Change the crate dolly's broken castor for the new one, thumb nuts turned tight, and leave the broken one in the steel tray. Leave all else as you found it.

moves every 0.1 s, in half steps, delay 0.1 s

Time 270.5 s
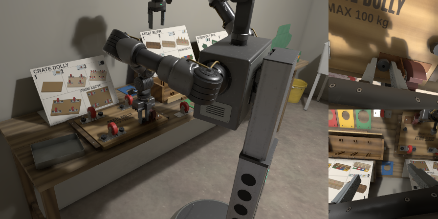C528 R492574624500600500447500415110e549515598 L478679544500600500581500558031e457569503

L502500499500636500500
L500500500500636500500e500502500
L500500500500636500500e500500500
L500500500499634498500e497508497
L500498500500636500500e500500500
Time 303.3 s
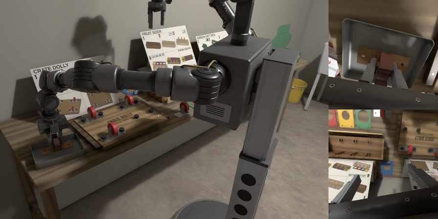C528 R491574624500600500447500415110e549515598 L387677484500600500586500551032e438584456

L503522501500500500520
hold
L500504500
hold
hold
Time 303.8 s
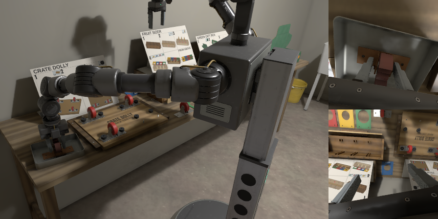C528 R492574624500600500447500415110e549515598 L387681484500600500586500551052e438588457

hold
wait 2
R510520492501478502460e535490527 L502482499
R522544480502454504460e566488555 L502460499
R536574468500422506460e592496581 L500428500
R548590459501404508500e587514592 L503406503
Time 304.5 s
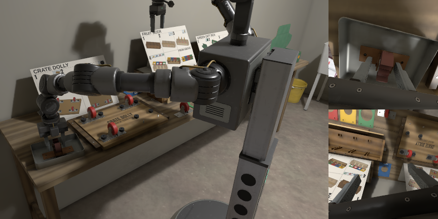C528 R493580622499600501464501407103e555514602 L387677484500600500586500551052e438586456

R552602453499390509462 L503394501
R549604450497388510500 L500396500
R548604448495388509500e545560583 L499408498
R549604445493388509500e534568577 L499420498
R552604448492388507500 L502440499
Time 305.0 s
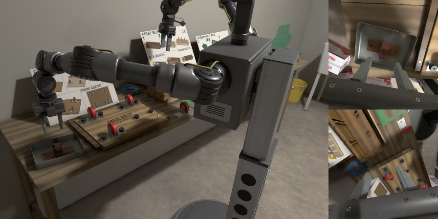C528 R505604610493600496551500414058e571521622 L387654484500600500586500551052e438571453

R553604450492390506500 L501458502
R555606449491388504500 L500478500
R554606448490388502500
R555604449492388501500e471566529
R555604449491390499500e459564521
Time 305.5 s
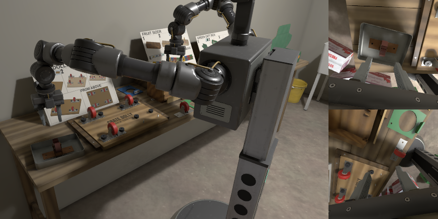C528 R518629598499599484599500488058e573535634 L387646484500600500586500551052e439565453

R555598454491394499500e450558510
R551588460492404497500e443546498
R541568468495424498500e450536495
R526546479497448497500e464524496
R515524489497474499500e481514495
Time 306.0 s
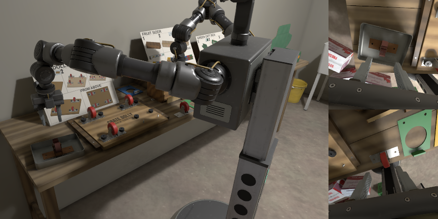C528 R529650589513598483580500561058e561548636 L387647484500600500586500551052e439565454

hold
hold
hold
R499500498500500500500 L500498500
R499510498
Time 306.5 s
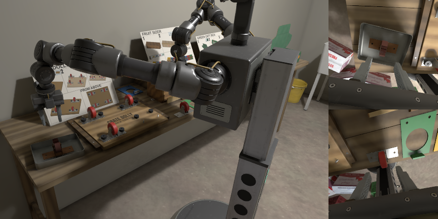C528 R530652588515597483575500566058e558550635 L387647484500600500586500551052e439565454

R502526495e491538510
R505552491e485562515
R510576487
R512592487
R513592484
